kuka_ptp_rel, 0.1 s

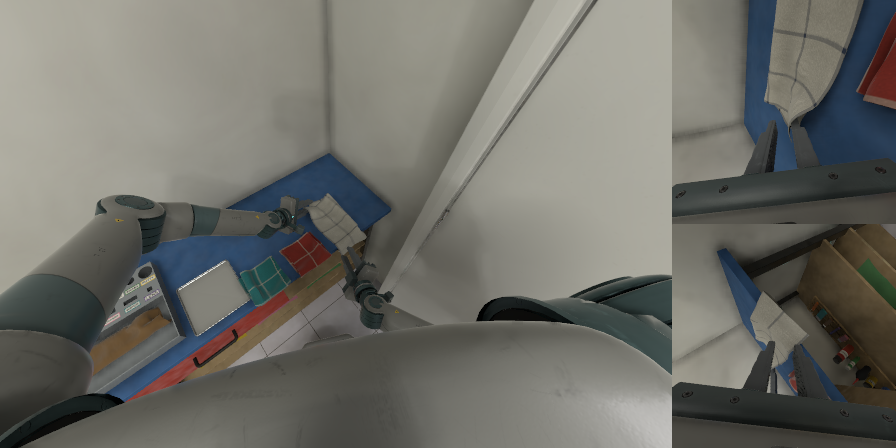R joints -11 24 -47 105 -55 -47 26, 467 -133 811, 90 5 -44, -38 60 -71, 30. L joints 64 15 -123 72 -28 -24 -142, 708 -25 821, 61 -54 -58, -52 28 -81, 23. Torso joints 897. Base. Head -12 58. Camera 122 -15 1607, 51 -11 -85, -21 -98 0

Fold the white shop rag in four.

R: PTP_REL {A1 -0.33, A2 0.22, A3 -0.26, A4 0.30, A5 -0.42, A6 -0.26, A7 0.35}
R: GRIP(32.2)
L: PTP_REL {A1 0.20, A2 0.65, A3 -0.12, A4 0.93, A5 -0.10, A6 -0.31, A7 -0.09}
